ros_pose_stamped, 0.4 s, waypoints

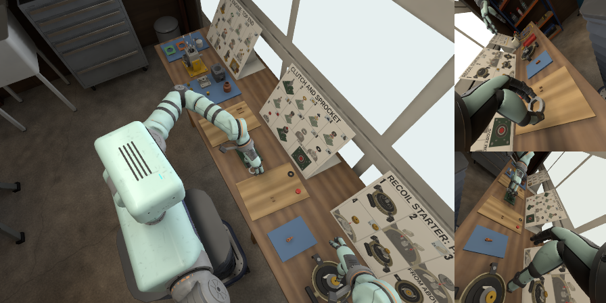R 412 -310 1133, 0 0 -100, 47 88 0, 81, tips 13 -10 103, 18 89 104, 3 90 105. L 369 102 1010, 1 -3 -100, -29 96 -3, 29, tips 13 -17 104, 20 -58 106, 5 -59 105. Base. Camera 141 -257 1950, 16 45 -88, 90 -44 -6
right_pose: {position: {x: 0.4121, y: -0.3100, z: 1.1326}, orientation: {x: -0.242, y: -0.970, z: -0.001, w: 0.001}}
right_gripper: {position: 0.0806}
right_thumb: {thumb_x: 0.0127, thumb_y: -0.0104, thumb_z: 0.1033}
right_index: {index_x: 0.0178, index_y: 0.0890, index_z: 0.1043}
right_middle: {middle_x: 0.0034, middle_y: 0.0896, middle_z: 0.1053}
left_pose: {position: {x: 0.3693, y: 0.1015, z: 1.0101}, orientation: {x: -0.148, y: 0.989, z: -0.016, w: 0.004}}
left_gripper: {position: 0.0287}
left_thumb: {thumb_x: 0.0130, thumb_y: -0.0173, thumb_z: 0.1044}
left_index: {index_x: 0.0201, index_y: -0.0584, index_z: 0.1057}
left_middle: {middle_x: 0.0046, middle_y: -0.0586, middle_z: 0.1049}
base: {forward: 0.0000, left: 0.0000, turn_left: 0.000}

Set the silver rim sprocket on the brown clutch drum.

right_pose: {position: {x: 0.4122, y: -0.3101, z: 1.1326}, orientation: {x: -0.242, y: -0.970, z: 0.000, w: 0.001}}
right_thumb: {thumb_x: 0.0126, thumb_y: -0.0103, thumb_z: 0.1033}
left_pose: {position: {x: 0.4025, y: 0.1862, z: 1.0097}, orientation: {x: -0.209, y: 0.978, z: -0.015, w: -0.001}}
left_gripper: {position: 0.0139}
left_thumb: {thumb_x: 0.0149, thumb_y: -0.0378, thumb_z: 0.0989}
left_index: {index_x: 0.0186, index_y: -0.0469, index_z: 0.1027}
left_middle: {middle_x: 0.0054, middle_y: -0.0502, middle_z: 0.1023}
base: {forward: -0.0001, left: 0.0000, turn_left: 0.000}
